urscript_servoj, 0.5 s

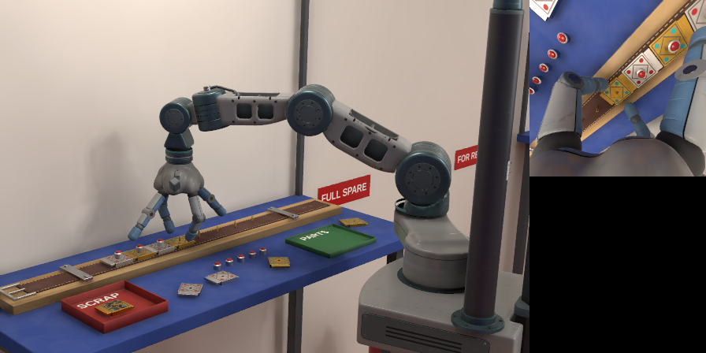R joints 58 -75 56 47 0 77 33, 652 7 55, 0 0 -100, 96 -30 0, 46, tips 0 -35 156, 126 0 136, 0 30 156, -126 0 136. Torso joints 558. Base. Camera -378 1567 703, 45 -85 -27, -88 -47 2
servoj([1.0147, -1.3004, 0.9778, 0.8211, 0.0022, 1.3411, 0.5840])
rq_move(182)
set_thumb([0.000, -0.035, 0.156])
set_index([0.126, 0.000, 0.136])
set_middle([0.000, 0.030, 0.156])
set_ring([-0.126, 0.000, 0.136])
set_torso([0.558])
set_base([0.000, 0.000, 0.0000])

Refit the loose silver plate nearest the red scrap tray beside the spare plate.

servoj([1.0896, -1.5389, 0.8715, 0.9629, 0.0013, 1.3047, 0.4840])
rq_move(167)
set_thumb([0.000, -0.037, 0.157])
set_index([0.124, 0.000, 0.138])
set_middle([0.000, 0.037, 0.158])
set_ring([-0.124, 0.000, 0.138])
set_base([0.000, 0.000, -0.0003])
